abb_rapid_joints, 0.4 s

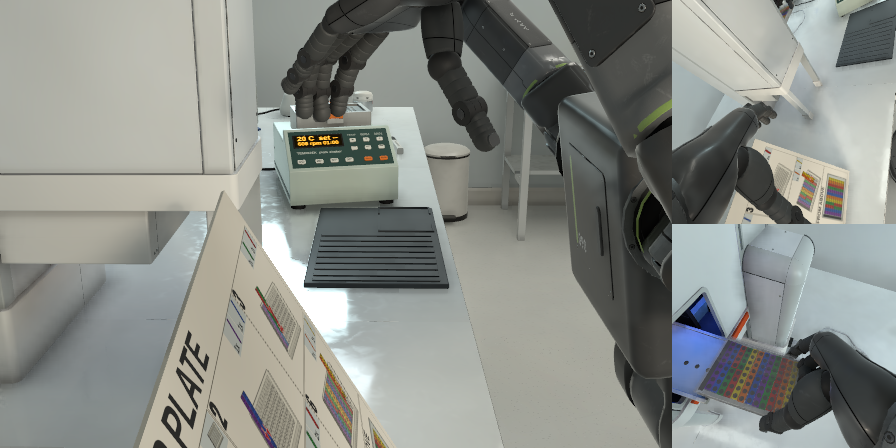R joints -30 139 52 72 131 -66 34, 589 -238 1137, -13 43 -90, 99 -5 -16, 57, tips 15 -3 125, 15 93 126, 6 45 62, -10 43 56, -22 42 51. L joints 132 71 -62 111 122 -100 11, 328 273 1165, 0 -1 -100, -70 71 -1, 96, tips 15 30 113, 21 -123 112, 4 -123 114, -12 -124 110, -29 -120 89. Torso joints 186. Base. Camera 347 844 1280, 5 -95 -31, -100 -5 -1
T_ROB_R: MoveAbsJ [-29.9,139.4,52.4,71.8,131.1,-66.4,34.2], vmax, fine, tool0;
T_ROB_R: g_MoveTo 56.6;
T_ROB_R: Set_thumb [15.0,-2.5,124.8];
T_ROB_R: Set_index [15.0,92.9,125.8];
T_ROB_R: Set_middle [6.2,45.3,62.4];
T_ROB_R: Set_ring [-10.0,42.8,56.0];
T_ROB_R: Set_little [-21.7,41.7,50.5];
T_ROB_L: MoveAbsJ [131.5,71.1,-62.5,110.7,122.4,-99.7,10.9], vmax, fine, tool0;
T_ROB_L: g_MoveTo 96.0;
T_ROB_L: Set_thumb [14.6,29.8,112.6];
T_ROB_L: Set_index [21.3,-123.1,112.4];
T_ROB_L: Set_middle [4.5,-123.2,114.3];
T_ROB_L: Set_ring [-12.4,-123.9,110.0];
T_ROB_L: Set_little [-29.1,-120.1,89.2];
Set_torso [185.9];
Set_base [0.0,0.0,0.0];

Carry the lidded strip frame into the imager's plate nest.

T_ROB_R: MoveAbsJ [-31.9,143.6,57.6,74.8,125.9,-65.6,43.0], vmax, fine, tool0;
T_ROB_R: g_MoveTo 41.6;
T_ROB_R: Set_thumb [16.1,31.1,124.4];
T_ROB_R: Set_index [17.1,60.6,124.2];
T_ROB_R: Set_middle [6.2,44.9,62.6];
T_ROB_R: Set_ring [-10.3,42.2,56.3];
T_ROB_R: Set_little [-21.2,41.3,50.8];
T_ROB_L: MoveAbsJ [131.7,71.0,-62.4,110.7,122.5,-99.8,10.9], vmax, fine, tool0;
T_ROB_L: Set_thumb [14.6,30.2,112.0];
T_ROB_L: Set_index [21.2,-124.0,112.6];
T_ROB_L: Set_middle [4.5,-123.3,114.2];
T_ROB_L: Set_ring [-12.3,-123.5,110.3];
T_ROB_L: Set_little [-28.5,-120.7,89.0];
Set_base [0.0,-0.2,0.0];
